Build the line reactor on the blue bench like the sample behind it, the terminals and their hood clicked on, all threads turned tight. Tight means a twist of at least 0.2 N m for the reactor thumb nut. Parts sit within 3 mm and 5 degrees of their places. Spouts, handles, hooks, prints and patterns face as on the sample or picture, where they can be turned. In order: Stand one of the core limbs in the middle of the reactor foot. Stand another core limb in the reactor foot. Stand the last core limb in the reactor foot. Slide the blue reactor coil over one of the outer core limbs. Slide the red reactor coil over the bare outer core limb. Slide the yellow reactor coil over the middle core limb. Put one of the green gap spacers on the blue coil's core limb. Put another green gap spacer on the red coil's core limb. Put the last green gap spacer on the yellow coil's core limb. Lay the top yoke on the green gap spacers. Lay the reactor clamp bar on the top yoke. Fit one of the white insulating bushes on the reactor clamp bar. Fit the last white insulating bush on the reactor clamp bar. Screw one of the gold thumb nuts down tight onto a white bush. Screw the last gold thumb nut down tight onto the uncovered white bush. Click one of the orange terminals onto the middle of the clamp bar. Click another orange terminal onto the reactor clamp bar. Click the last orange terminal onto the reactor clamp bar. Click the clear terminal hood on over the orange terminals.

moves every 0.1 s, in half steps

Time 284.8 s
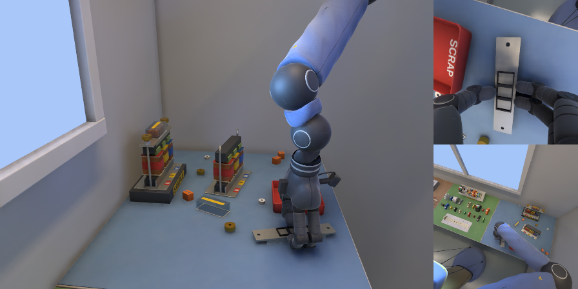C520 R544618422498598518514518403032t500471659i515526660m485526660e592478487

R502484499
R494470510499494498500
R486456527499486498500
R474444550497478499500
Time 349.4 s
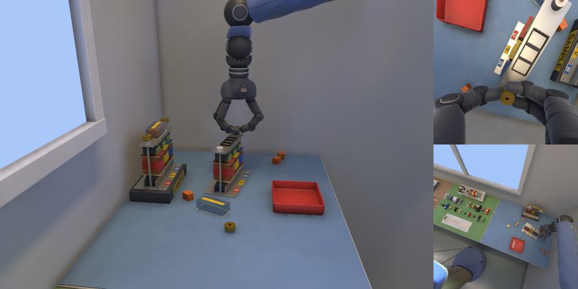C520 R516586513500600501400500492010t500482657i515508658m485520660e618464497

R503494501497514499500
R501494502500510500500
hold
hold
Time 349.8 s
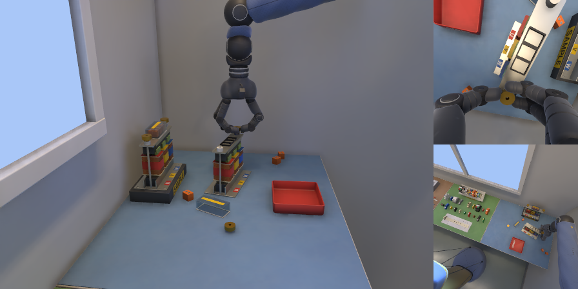C520 R516586513500600500400500498009t500482657i515507658m485521660e618464498

Rt500513493i500499499m500482492
R503490501t500504498m500493498
R503488501t500499500i500501500m500500501
R501488502t500498500i500502500m500501500
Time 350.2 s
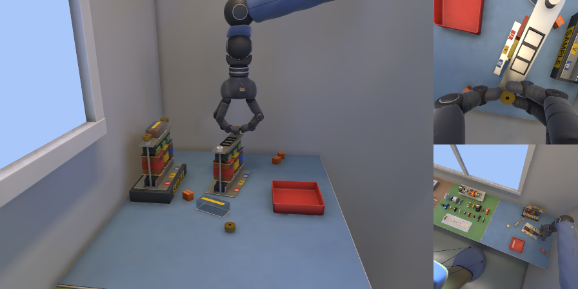C520 R516585513500600500400500499012t500481658i515508659m485523661e618464498

R501488502t500497499i500504499m500502499
R503488501t500496499i500505499m500503499
R503486501t500491502i500517500m500508499
R501486502t500494501i500519501
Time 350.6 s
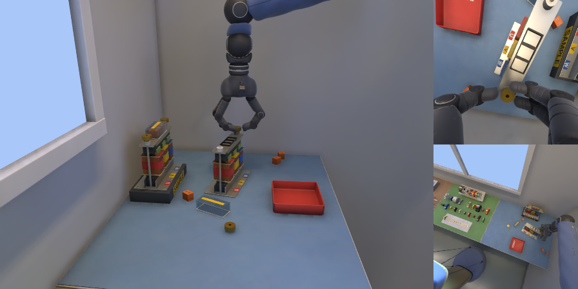C520 R516584513500600500400500499027t500474659i515519659m485528660e619464498

R501482502i500518501m500503500
R502476492i500506501m500498500
R500474469500492500500i500499500m500496500e491492501
R499478443500480500500i500496500e495490499
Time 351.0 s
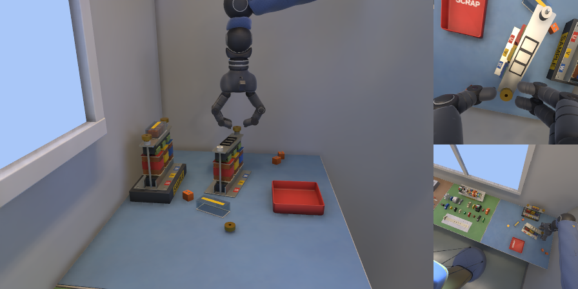C520 R515580509500600500400500495033t500472658i515528660m485527660e619462498

R495488417500470500500e487498498
R492496400500466500500e484502496
R492500393499464498500e475506494
R492500393499464498500e470502492
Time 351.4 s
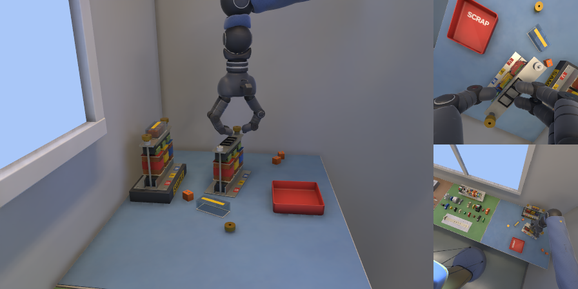C520 R513579488500600500405500469032t500472658i515526660m485526660e617461497

R493504395500462500500e470506492
R492510396500462500500e466506490
R494528399499466498500e460512487
R492546405497468499500e451522485
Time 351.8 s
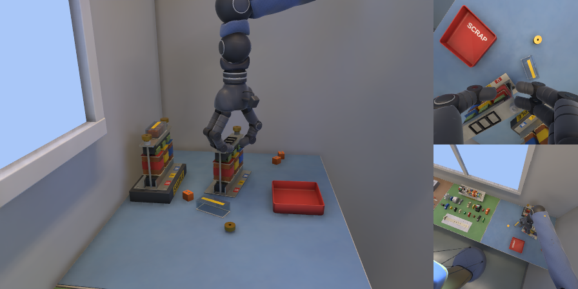C520 R511585465501600501417501444032t500472658i515526660m485526660e609462495

R494560408498468501500e456526484
R494560411498468501500
R492558412500470500500
R496564411500470500500
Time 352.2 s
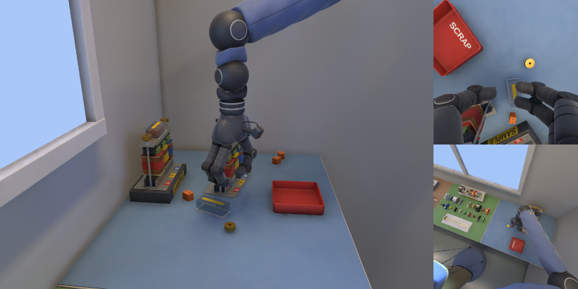C520 R509599446501600501433501426032t500472658i515526660m485526660e598468491

R495562413498470501500
R495558417498472501500
R496552435500478500500e457528474
R500542456500484500500e470520481
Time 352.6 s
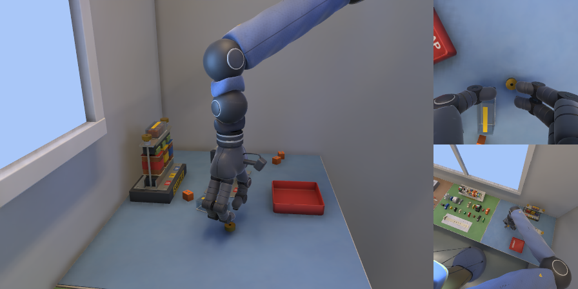C520 R508612430501600501448501414032t500472658i515526660m485526660e586476485

R500522477499492503500
hold
R502496499
hold
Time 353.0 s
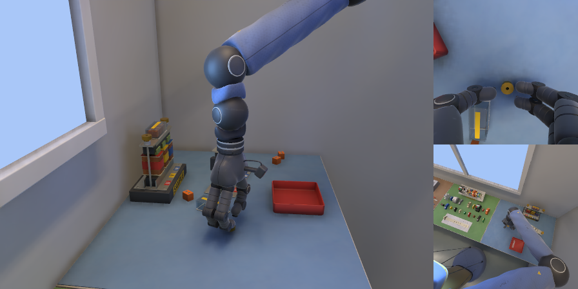C520 R507614429500600500450500413032t500472658i515526660m485526660e585477484

hold
hold
R501498497
R501498497
hold
R501496497
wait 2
R502506499
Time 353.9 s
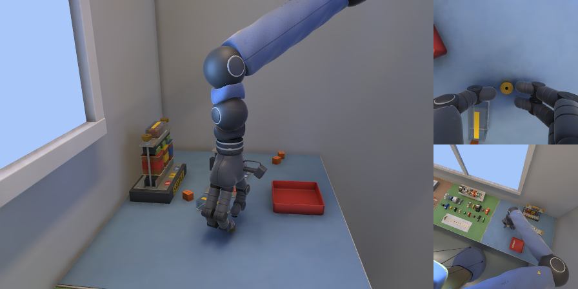C520 R507614429500600500450500413032t500472658i515526660m485526660e585477484

R503516498
R503520498
R501518497
R501512497
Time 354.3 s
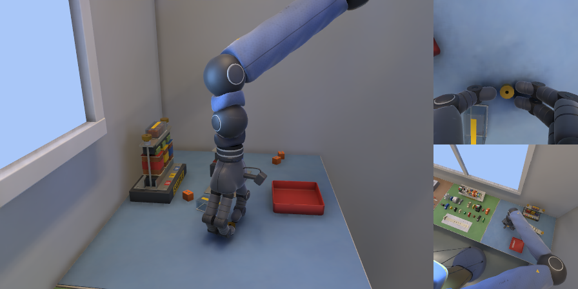C520 R507618429500600500450500413032t500472658i515526660m485526660e584480483

R502506499
hold
hold
R502496496
hold
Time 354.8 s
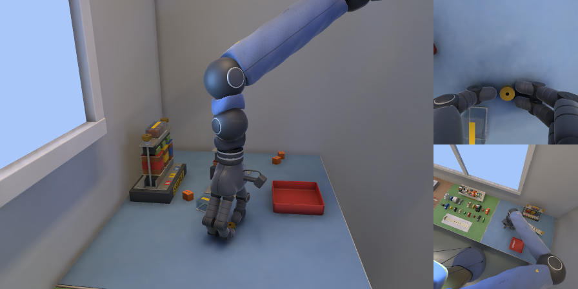C520 R507620429500600500450500413032t500472658i515526660m485526660e584480483

hold
hold
R502498496
hold
R503496498
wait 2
Rt500503500i500496500m500496500
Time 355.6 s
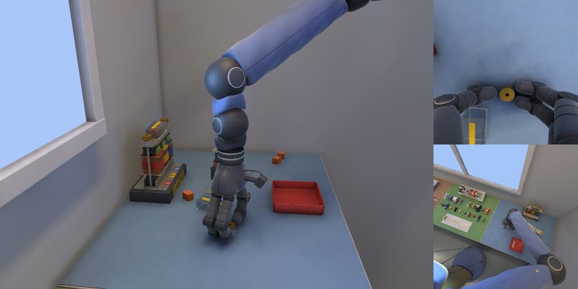C520 R507620428500600500450500413032t500472658i515526660m485526660e584480483

Rm500495500
Rt500503500i500496500m500495500
Rt500503500i500496500m500495500
Rt500503500i500496500m500495500
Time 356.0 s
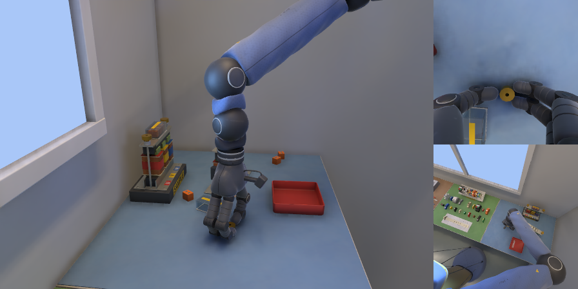C520 R507620428500600500450500413024t500475658i515522659m485522660e584480483

Rt500503500i500496500m500495500
Rt500504500i500496501m500495500
Rt500499500i500496501m500501500
Rt500500499i500501500m500499499
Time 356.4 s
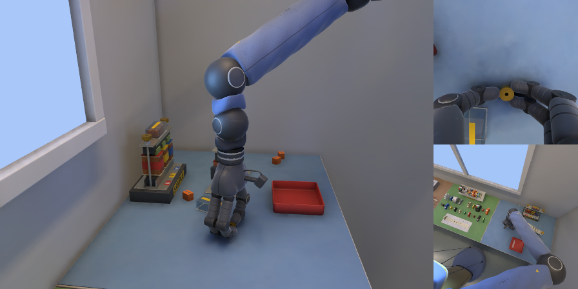C520 R507620428500600500450500413017t500478659i515518660m485517661e584480483

Rt500502499i500499499m500498499
Rt500504498
Ri500498499m500497499
Rt500504499i500497499m500496499
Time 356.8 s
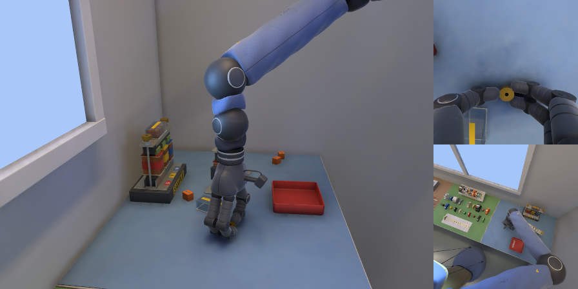C520 R507620428500600500450500413017t500479658i515518660m485517660e584480483

Rt500503499
hold
hold
hold
R501496497
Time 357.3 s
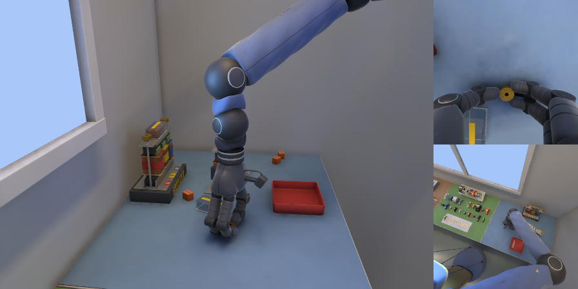C520 R507620428500600500450500413016t500479658i515517660m485516660e584480483

R501492497
R502486499
R501470506500496500500
R500454519500494500500
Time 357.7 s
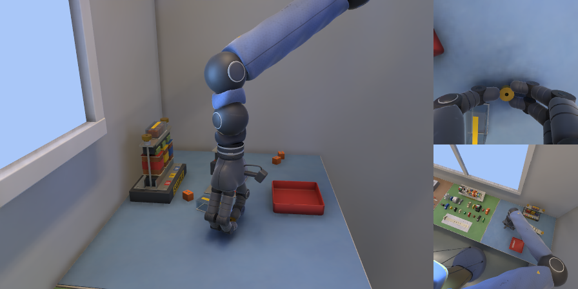C520 R507616430500600500452500412016t500479658i515517660m485516660e585479484

R495438538502488499500e515462514
R491428552502482499500
R492424561499482498500i500497498m500496498
R493426562499482498500t500504498i500496498
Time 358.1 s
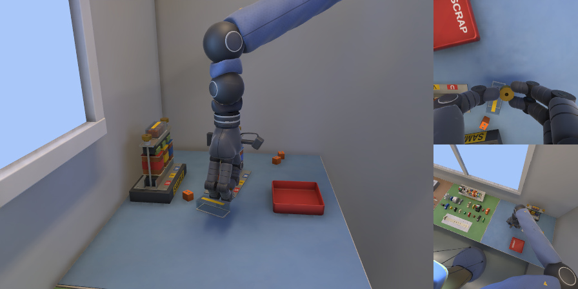C520 R506601442501600500463500407016t500479658i515517659m485516660e591470488

R493426562502480499500
R491426559502480499500t500505498m500496498
R491430563500480500500e521462511
R491436568500478500500
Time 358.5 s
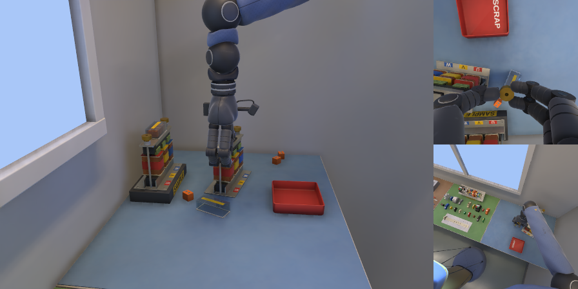C520 R504587455500600500476500403015t500479658i515517659m485516660e598462491

R490448573502478499500
R491466575502478499500
R489486564502480499500
R494500548502484499500
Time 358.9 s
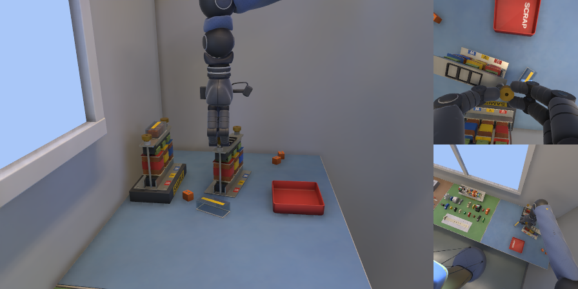C520 R502580471501600500493500400015t500479658i515517659m485516660e601458492

R497504523
R500498504501498502500t500503499
Ri500497499
Rm500497499
